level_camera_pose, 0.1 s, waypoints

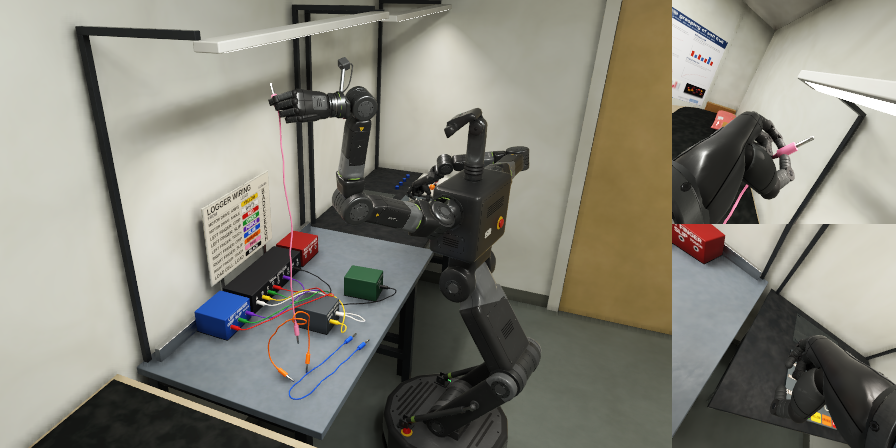R 376 946 2247, 0 100 0, -84 0 54, 16, tips 17 25 106, 17 69 107, 6 44 74, -10 40 66, -22 39 60. L -159 287 1294, -93 24 28, 35 34 87, 1, tips 18 -35 106, 19 -56 107, 7 -45 63, -10 -43 56, -22 -42 51. Base. Camera 1947, 0 43 90, 100 1 0
R594737812500600500416500554016t500500500i500500500m500500500r500500500l500500500 L460572573407524528535534587001t500500500i500500500m500500500r500500500l500500500 B500500500

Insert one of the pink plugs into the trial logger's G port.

R594737812500600500416500554017m500500501 L448585576407524529536534587000t503479488i504520486m500501501l501501500
